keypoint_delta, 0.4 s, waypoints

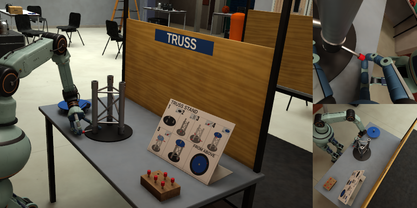R -352 733 1586, 39 56 -73, -82 -16 -56, 74, tips 0 -115 125, 8 5 147, -9 5 147. Base. Camera 1484, 2 33 94, 100 -6 0

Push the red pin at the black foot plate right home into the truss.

R502499502479496485526503515t500538522i498499500m505497500
